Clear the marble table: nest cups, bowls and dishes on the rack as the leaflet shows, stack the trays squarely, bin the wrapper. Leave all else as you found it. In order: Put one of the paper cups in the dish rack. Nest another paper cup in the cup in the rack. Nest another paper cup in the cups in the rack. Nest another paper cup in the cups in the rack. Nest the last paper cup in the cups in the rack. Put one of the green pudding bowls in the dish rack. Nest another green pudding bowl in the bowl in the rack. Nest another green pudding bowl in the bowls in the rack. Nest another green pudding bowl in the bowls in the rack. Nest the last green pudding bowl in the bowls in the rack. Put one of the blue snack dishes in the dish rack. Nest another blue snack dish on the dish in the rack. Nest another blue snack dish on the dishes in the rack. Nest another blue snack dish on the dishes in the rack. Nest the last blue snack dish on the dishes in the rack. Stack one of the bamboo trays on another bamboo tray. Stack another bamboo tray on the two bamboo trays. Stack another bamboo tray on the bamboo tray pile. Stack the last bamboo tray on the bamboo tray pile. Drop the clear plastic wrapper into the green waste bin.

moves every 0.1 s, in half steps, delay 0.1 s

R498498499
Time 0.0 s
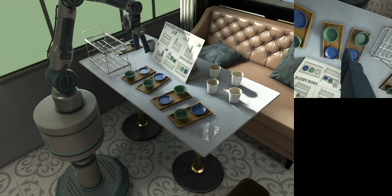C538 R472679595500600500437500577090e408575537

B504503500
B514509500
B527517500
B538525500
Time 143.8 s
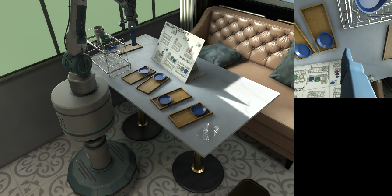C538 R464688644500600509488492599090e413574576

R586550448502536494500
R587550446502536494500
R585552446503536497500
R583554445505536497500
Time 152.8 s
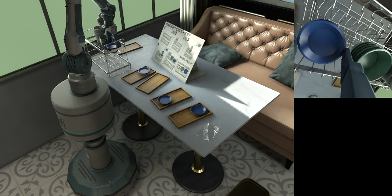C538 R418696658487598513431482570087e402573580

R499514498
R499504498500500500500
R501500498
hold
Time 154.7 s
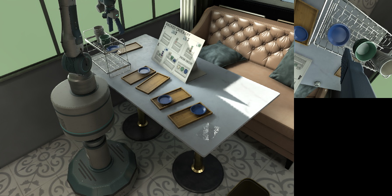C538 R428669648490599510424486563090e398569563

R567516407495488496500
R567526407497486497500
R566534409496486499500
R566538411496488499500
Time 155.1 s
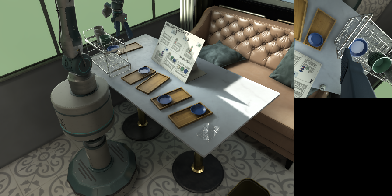C538 R442672629490599507418488556090e397568557

R565542413497488497500
R563546412497488497500
R561548414496488499500
R560550416498488499500
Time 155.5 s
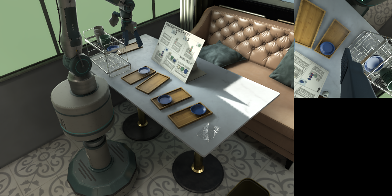C538 R456680612490599505413489548090e400568557

R562552416498488499500
R560554416498488499500
R560556417498488499500
R557556419498488499500
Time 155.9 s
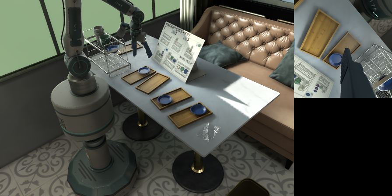C538 R469691595488599504409488540090e410570558

R557558419498488499500
R557558421500488500500
R557560421499488502500
R557562421499488502500
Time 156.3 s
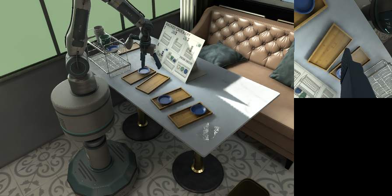C538 R482703578487599503406486532090e424574558

R554564422501488502500
R553566426502488501500
R549566431502488501500
R536560448499490502500
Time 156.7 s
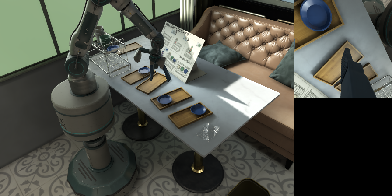C538 R494716563484599504404483524090e442581554

R522548467500492500500
R508528486
hold
hold
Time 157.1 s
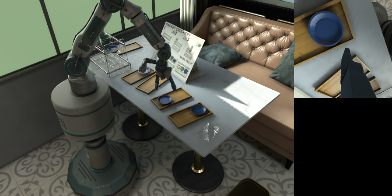C538 R500726555482598504403482518090e452588550

R498498499
hold
hold
R498498501
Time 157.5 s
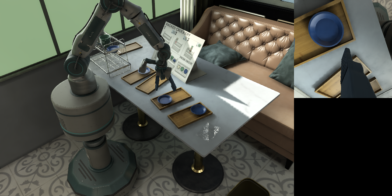C538 R500726555483598503403483518090e452588550

hold
R496496501
R496496501
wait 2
R498518499
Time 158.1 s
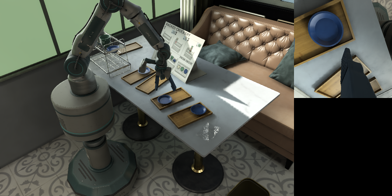C538 R500726555483598503403483518090e452588550

R498536499
R498546499
R498544499500500500500
R497536497
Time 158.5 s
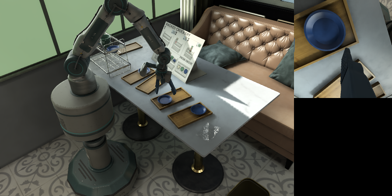C538 R500734555483598503403482518090e456591550

R497526495
R497512489
R494504484
R494500479
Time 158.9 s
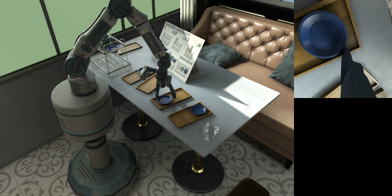C538 R500739553482598503403482518090e461595550

R495500482
R497500489
hold
hold
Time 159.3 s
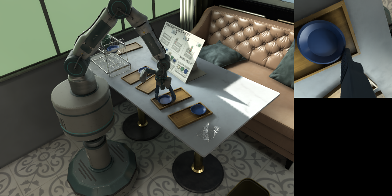C538 R499740550483598504403482518090e461595548

R498498501500500500491
hold
hold
hold
hold
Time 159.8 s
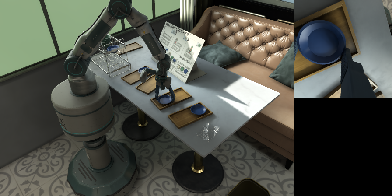C538 R499740550482598504403482518086e461595548

R498498499500500500494
hold
hold
R498476501
R494454505498502499500
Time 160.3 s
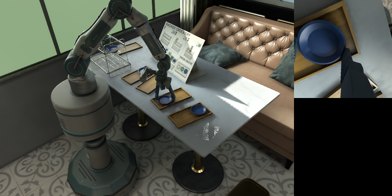C538 R499740550482598504403482518086e461595548

R483436522499504498500
R469428541499508498500
R458422558498510499500
R451422569498512499500
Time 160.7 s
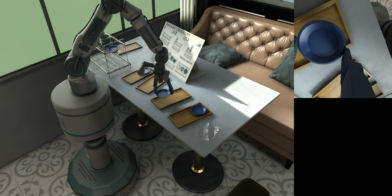C538 R496728554484599503404484521086e451587550

R445424573498512499500
R443426573498512499500
R443428575500512500500
R442432577501514498500
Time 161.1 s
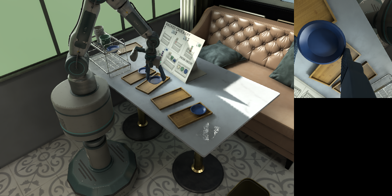C538 R487714567485599502405485529086e433577556

R441432579501514498500
R441434579500512500500
R441436581502512501500
R441438581502512501500
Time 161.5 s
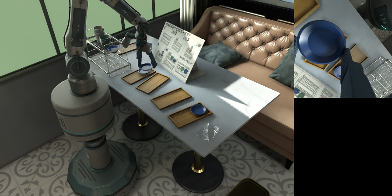C538 R473698585487599502409488539086e416571558

R438438582502512501500
R438440584502512501500
R438442584502512501500
R438444584503512503500
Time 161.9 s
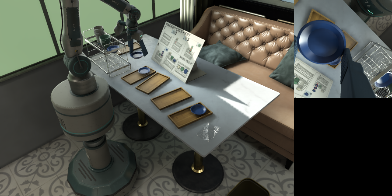C538 R461686602489599503413488547086e403569557

R437448586503512503500
R437452588503512503500
R434454589504512501500
R432460590504512501500
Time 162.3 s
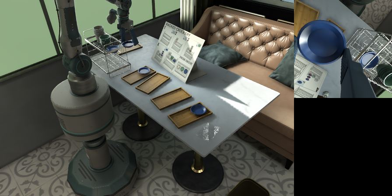C538 R447675620488599505417488555086e397568556

R431468592504512501500
R433476593505512504500
R433490593505512504500
R431508592505512504500
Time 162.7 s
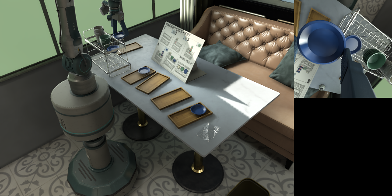C538 R435669636489599507422487561086e397568559

R438538582505512504500
R451562567505512504500
R469566541505510504500
R487556517504506501500
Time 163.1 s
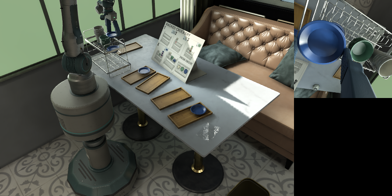C538 R422674654488599510428484567086e399570569

R497532503
R501510498502502501500
hold
hold
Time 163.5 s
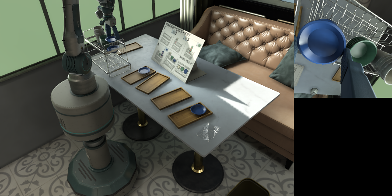C538 R419684658487598513431482570086e400571574

hold
hold
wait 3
R499520498
R497546497
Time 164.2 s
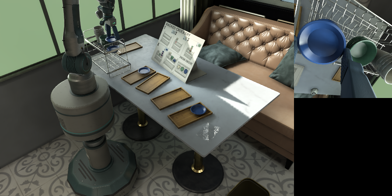C538 R419684658487598513431482570086e400571574

R497560497
R499556496
R499542496
R499526496501500498510
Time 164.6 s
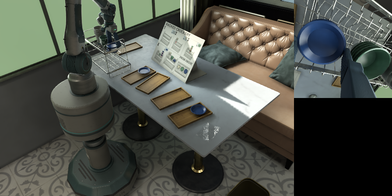C538 R419696658487598513431482570086e402573580

R499512498
R499504498500500500500
hold
R501498498
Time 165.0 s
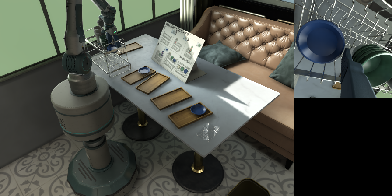C538 R418699658487598513431482570090e403574582

hold
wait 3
R504486501
R507470504
R505446504500502500500
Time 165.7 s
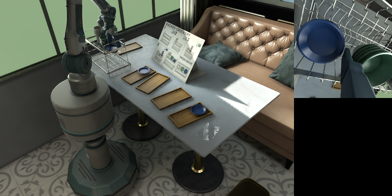C538 R419699658487598512431482570090e403574582

R502426499498506499500
R505414497496518499500
R511414497494530498500
R530424496494536498500
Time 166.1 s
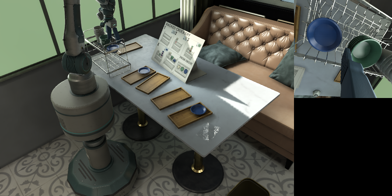C538 R420687659488599512433483573090e400572575

R552442492494538498500
R571474485494540498500
R581504478494540498500
R581524472496538499500
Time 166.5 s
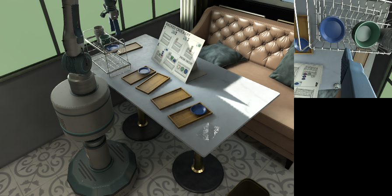C538 R430673658493599510458488590090e401571572

R579532471497538497500
R576538468497538495500
R574540468499538496500
R570542466499538496500
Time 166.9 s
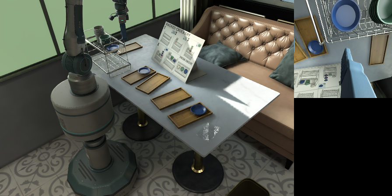C538 R447680653497600509485491599090e406572574

R568546466499538496500
R568548466499540496500
R568548466502540494500
R566550467502538494500
